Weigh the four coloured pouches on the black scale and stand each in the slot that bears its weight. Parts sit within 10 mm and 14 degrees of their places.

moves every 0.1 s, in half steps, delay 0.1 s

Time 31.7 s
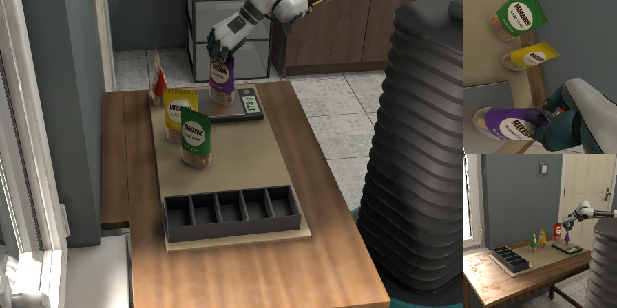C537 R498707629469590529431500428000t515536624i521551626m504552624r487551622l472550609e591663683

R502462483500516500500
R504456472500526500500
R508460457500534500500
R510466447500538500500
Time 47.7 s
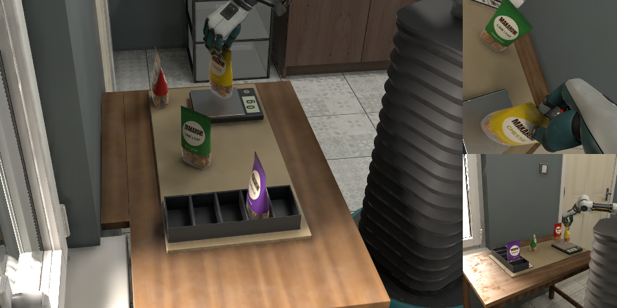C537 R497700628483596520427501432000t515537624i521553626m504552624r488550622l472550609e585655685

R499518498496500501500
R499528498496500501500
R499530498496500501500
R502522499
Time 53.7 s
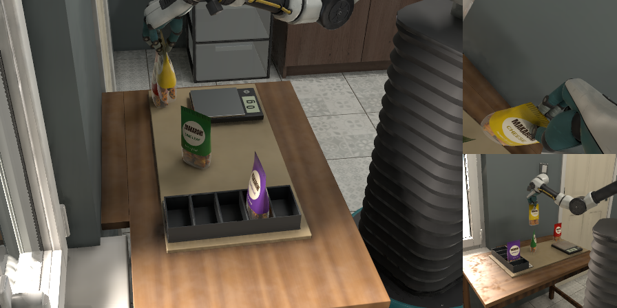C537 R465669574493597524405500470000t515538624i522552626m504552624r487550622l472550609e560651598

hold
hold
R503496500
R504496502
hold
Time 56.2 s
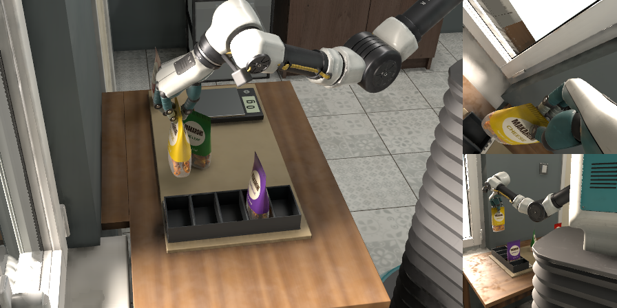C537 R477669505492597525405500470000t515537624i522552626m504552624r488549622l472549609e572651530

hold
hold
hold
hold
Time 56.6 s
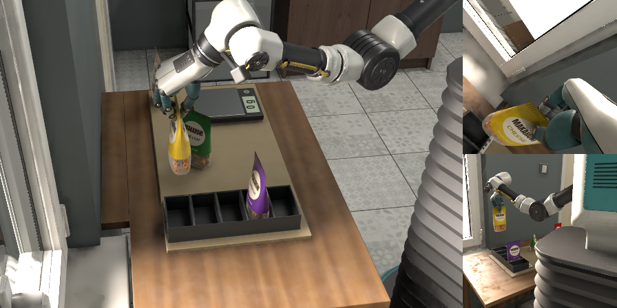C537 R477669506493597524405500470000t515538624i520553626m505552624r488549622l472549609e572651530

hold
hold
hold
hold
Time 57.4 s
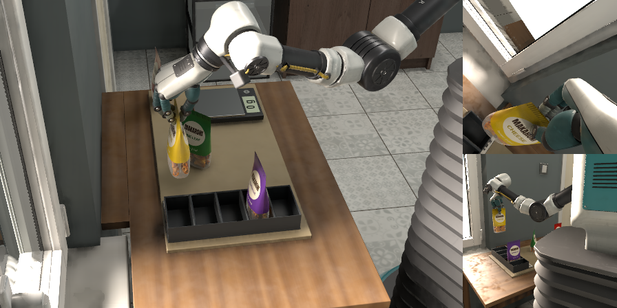C537 R477673507493597524405500470000t515538624i520553626m505552624r488549622l472549609e572652531

R500590503498500501500
R502592499
R503588498
R504580499
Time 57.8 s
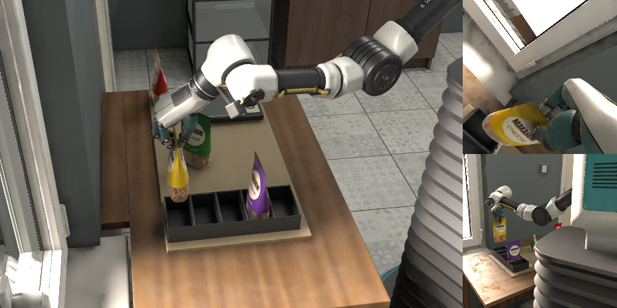C537 R476690507493597523404500471000t515538624i520553626m505552624r488549622l472549609e575656533

R503568500
R503560500
R503550500
R503542500
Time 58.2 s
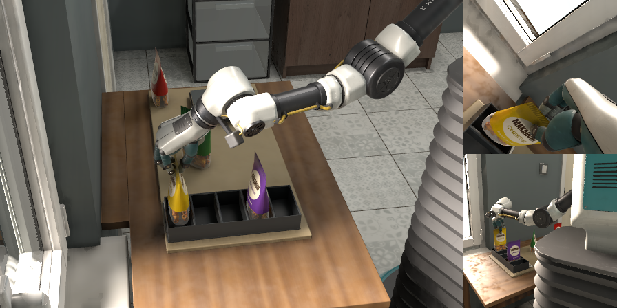C537 R476706507493597523404500471000t515538624i520553626m505552624r488549622l472549609e576658533

R503524500
hold
hold
hold
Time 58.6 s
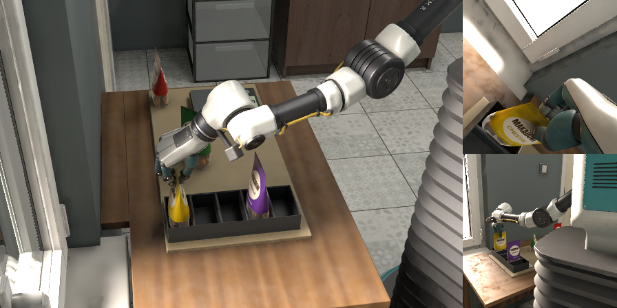C537 R476712507493597523404500471000t515538624i520553626m505552624r488549622l472549609e576657533

R504498499t500509497i500492497
R503498500500502500500t500503499i500497499r500499500
Rt500499500i500501500m500501500r500501500l500501500
R502496499500502500500t500497500i500503500m500504500r500504500l500504500
Rt500495500i499505500m500506500r500505500l500505500
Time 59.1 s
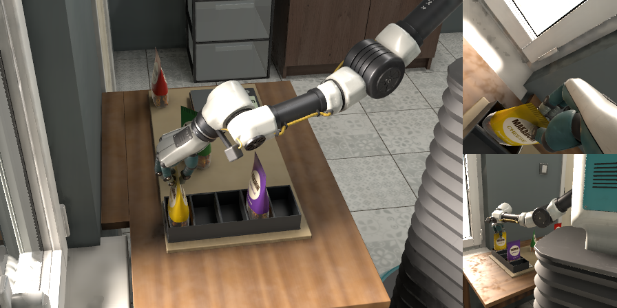C537 R476712507493597523404500472001t515536624i520553626m505552624r488549622l472550609e576657533

R503490500t500485500i500518499m500514501r500517500l500521500
R503474500500498500500t500488500i500515499m500514501r500514500l500518500
R503456500t500493500i501510500r500509499
R504446499500496500500r500507500l500505500
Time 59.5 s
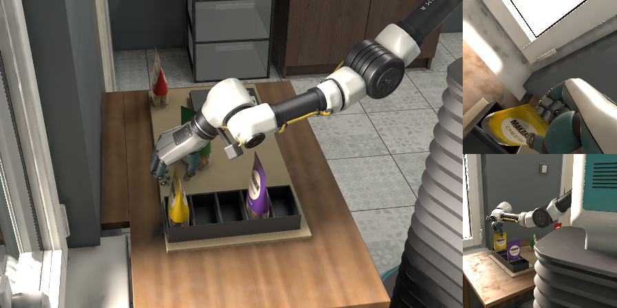C537 R475709507493597523404500471029t514524624i520569625m505566625r488565622l472569609e576658533

R507446500500492500500t501501500l500502500
R512446496500482500500m499501500
R521450492503468500500r500501500
R538456484503456500500
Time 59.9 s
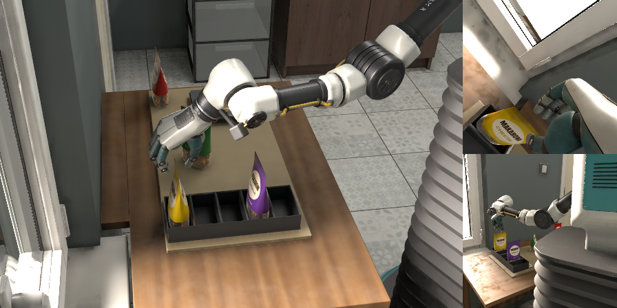C537 R477699507491597522407500463030t515524624i521570626m504569625r487570622l472572609e577659535

R553468478503448500500
R565484473501442502500
R570500473501440502500
R563512477500450500500
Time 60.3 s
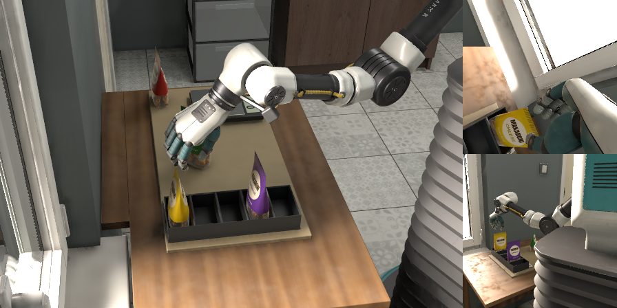C537 R486695502482597519426499433030t515524624i521570626m504569625r488570622l472572609e582665539

R550514483500462500500
R530510490500480497500
hold
hold
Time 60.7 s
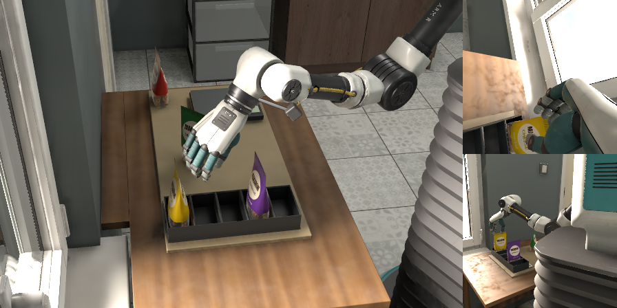C537 R494697500479597515443500418030t515524624i521570626m504569625r488570622l472572609e587671543

R503498498500500500500
R503496500
B499499500
B497494500
B494488500
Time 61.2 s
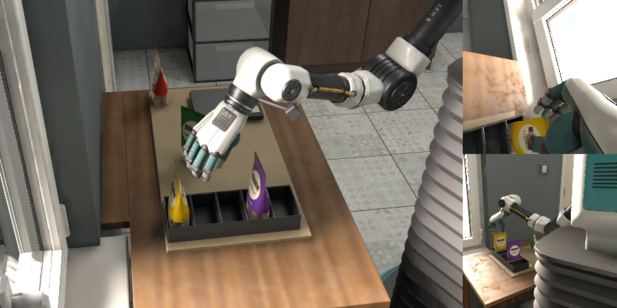C537 R494697499479597515443500418030t515524624i521570626m504569625r488570622l472572609e587671543

B491481500
B487475500
B484469501
B482465501
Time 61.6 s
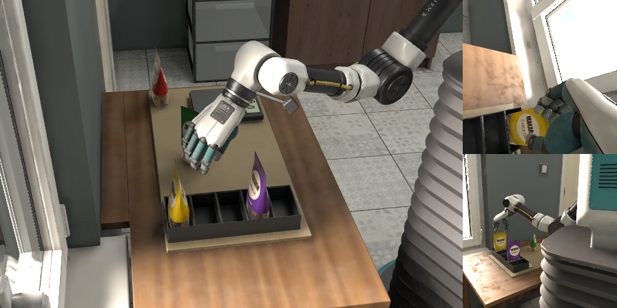C537 R493697507479597515443500418030t515524624i521570626m504569625r487570622l472572609e586671551

B480461500
B479458500
B478456501
B478455501
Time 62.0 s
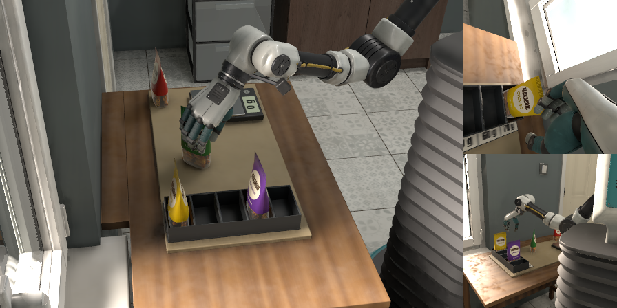C537 R491697525479597515443500418030t515524624i521570626m504569625r487570622l472572609e583671569

R503496498 B478456500
B478457500
B479460501
B481463501
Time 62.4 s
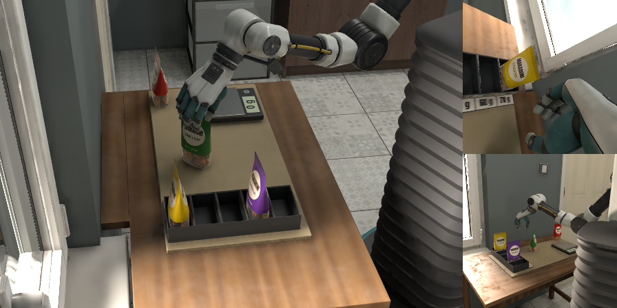C537 R488698545479597515443500418030t515524624i521570626m504569625r487570622l472572609e580671588

B484468500
B487473500
B489479500
B492485500
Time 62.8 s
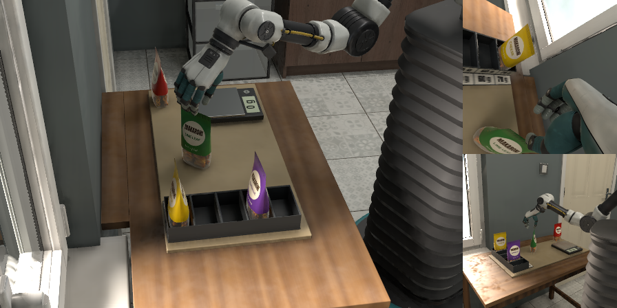C537 R486697560479597515443500418030t515524624i521570626m504569625r488570622l472572609e578670603

B496491500
hold
hold
hold
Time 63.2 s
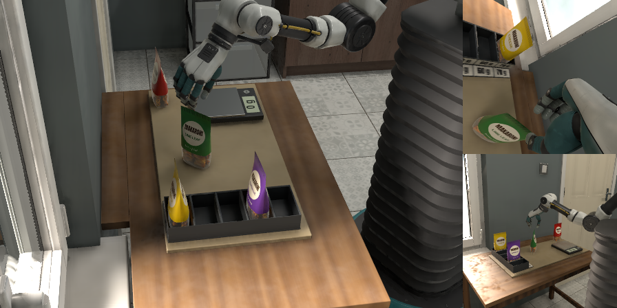C537 R485697565479597515443500418030t515524624i521570626m504569625r488570622l472572609e577670608

hold
hold
hold
hold
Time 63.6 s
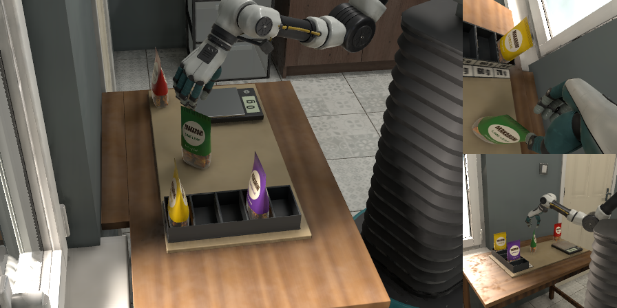C537 R485697564479597515443500418030t515524624i521570626m504569625r487570622l472572609e577671608

hold
R498514504t500504500i500494499m500496500r500495500l500495500
R494532509i500494499r500494500
R494552509t500504500i500495500m500496500r500494500l500495500
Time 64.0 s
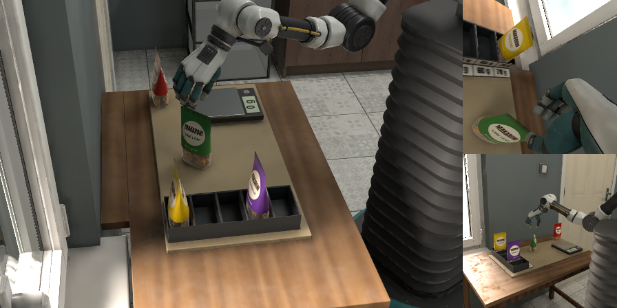C537 R484699565479597515443500418026t515526624i521567625m504568625r487567622l472569609e577671609

R498560504t500504500i500497500m500496500r500494500l500495500
R501558502i501497500m500496500r500494500l500495500
R503546500t500503500i501496500m500496500r500494500l500495500
R502522499t500504500i500496500m500496500r500494500l500495500
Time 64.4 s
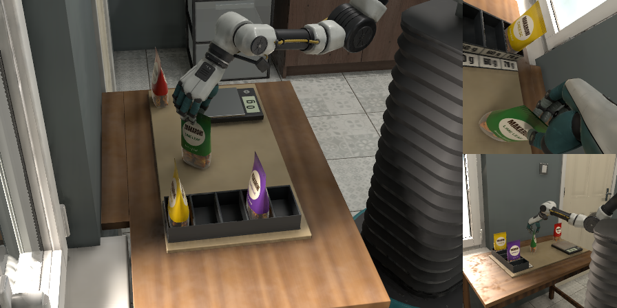C537 R483711566479597515443501418017t515530624i521562625m504563625r487560622l472563609e578672610

R503506498i500496500m500496500r500494500l500495500
Rt499504500i500496500m500496500r500494500l500495500
R503496500t499504500i500496500m500495500l500495500
R503496500t500504500i500496500m500495500l500495500
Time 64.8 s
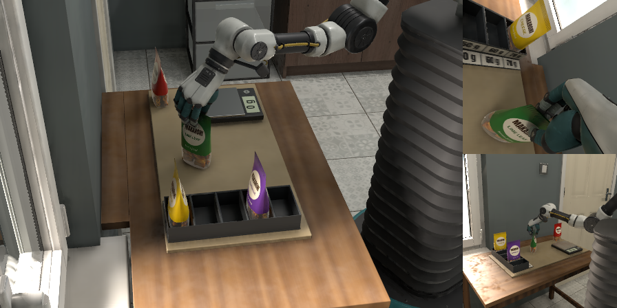C537 R483713566479597515443500418008t515535624i521557625m504558625r487553622l472557609e578672610

Rt500504500i500495500m500495500
Rt500499500i500495500m500495500
Rt500505499i500498499m501500500r500498499l500499500
Rt501511496i499497498m501500499
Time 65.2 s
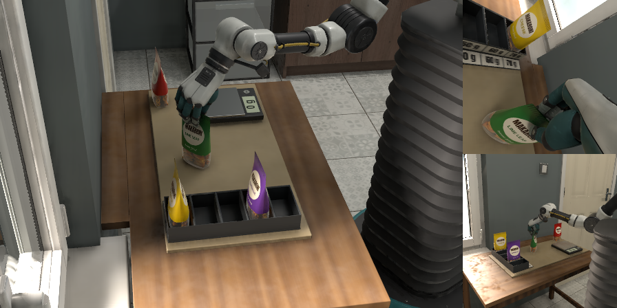C537 R483713566479597515443500418002t515535625i521553626m504552625r487551622l472553609e579672610

Rt502517494i499496497m500500498
Rt502514495i499494497m500498498r501498499
R504484505i500491497m500496499l500499500
R506464511500502500500t501511496
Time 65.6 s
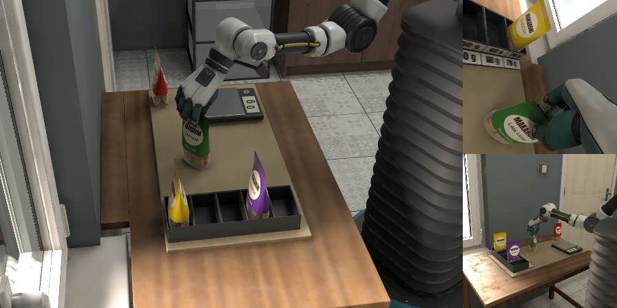C537 R483713566479597515443500418000t515540624i521556625m504553624r487550622l472552609e579672610

R511444532500506500500
R521436562500508500500t500512496
R529440588500510500500
R534450602500512500500
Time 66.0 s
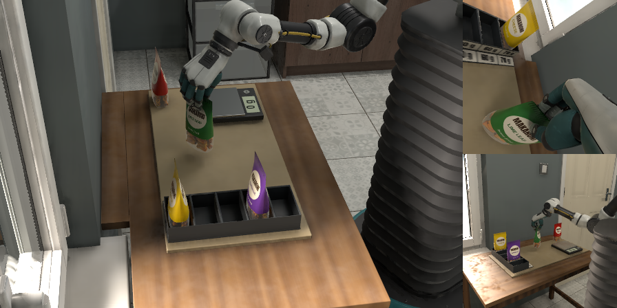C537 R486703574479597516440500420000t515539624i522554625m504552625r488550621l472551609e579674615

R536464611500514500500
R535476614502514499500
R532486616502514499500
R529490616502514499500
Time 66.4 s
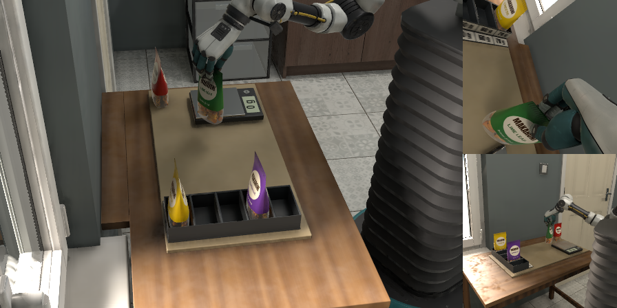C537 R492697596481597518433500426000t515539624i522554625m504552625r488550621l472551609e583676638

R525498616500514500500
R518504614499514498500
R513510600499512498500
R508512577500508500500
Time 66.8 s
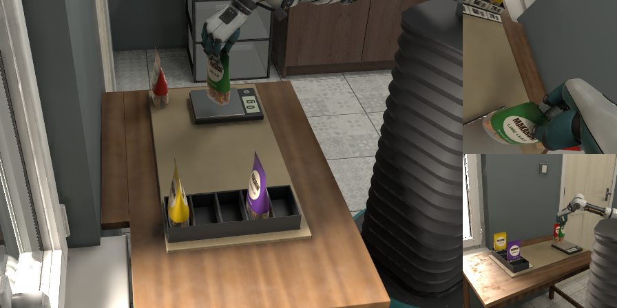C537 R496698619483597519426500433000t515539624i522554625m504552625r488550621l472551609e586666669

R503510548500504500500
R503504520
R501498504
hold
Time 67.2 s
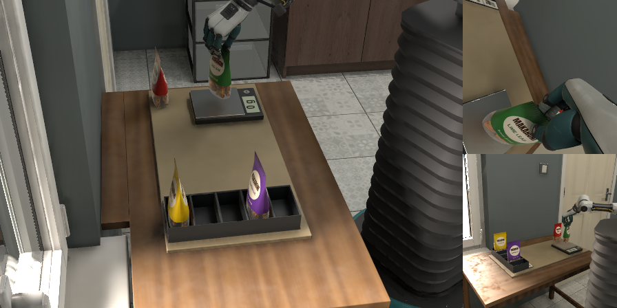C537 R497700628483597519424500435000t515539624i522554625m504552625r488550621l472551609e586653684

hold
hold
hold
R502512499
R502524499
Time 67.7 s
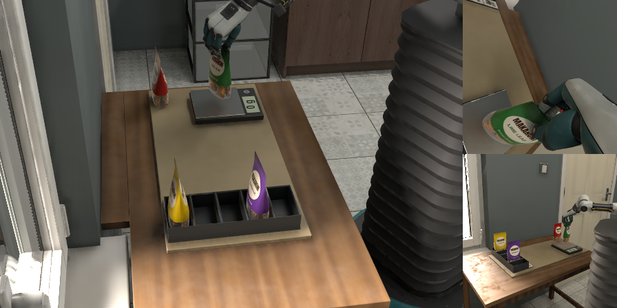C537 R497700628483597519424500435000t515539624i522554625m504552625r488550621l472551609e586653684

R502532499
R500528500
R502518499r500499500
hold
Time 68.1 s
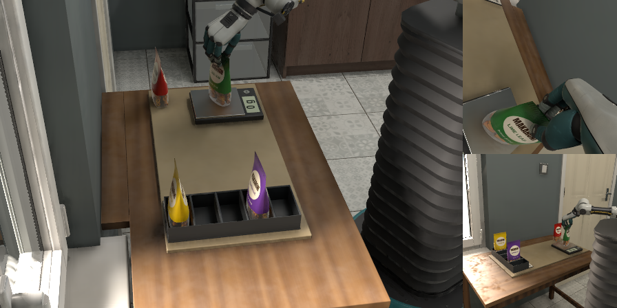C537 R497706628484597519424500435000t515539624i522554625m504552625r488550621l472551609e588659681

R502498499
hold
hold
Rt500506498i499495498m500499499
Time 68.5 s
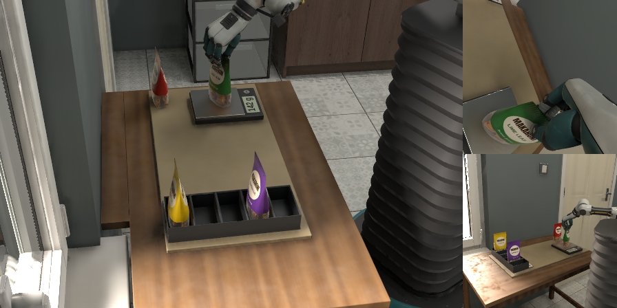C537 R497707628483597519424500435000t515539624i522554625m504552625r488550622l472551609e589659680

Rt499500500i500499500m500499500r500501500
Rt500498500i500502500m500502500r500502500l500502500
Rt500496500i500505500m500505500r500505500l500505500
Rt500490500i500511500m500510500r500511500l500516500
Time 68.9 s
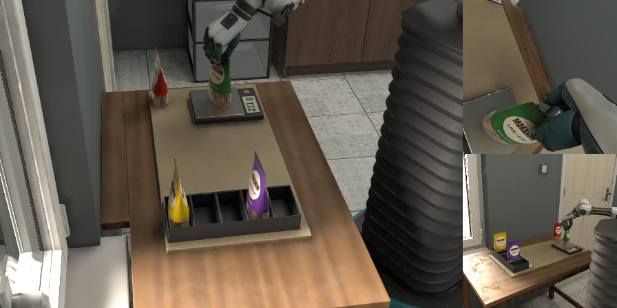C537 R497707628483597519424500435003t515537624i522556626m504553625r488552622l472552609e589659680

Rt500487500i500513500m500514500r500516500l500513500
Rt500492500i500509500r500512500l500512500
Ri499503500r500507500l500506500
hold
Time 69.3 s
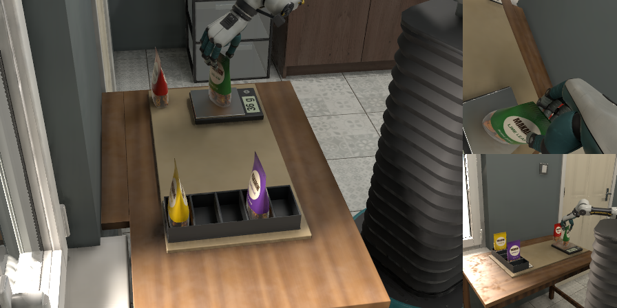C537 R497707628483597519424500435027t515525624i522568626m504567625r488567622l472568609e589659680

hold
hold
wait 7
R500498497
hold
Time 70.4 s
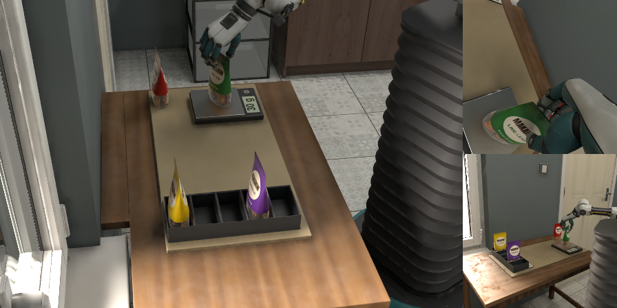C537 R497707628483597519424500435027t515525624i521568626m504568625r488568622l472570609e589659680

hold
hold
R501496502500506500500t500505500i500494500m500496500r500495500l500495500
R501494502501512502500
R503496500501512502500t500505500i500494499m500496500r500495500l500494500
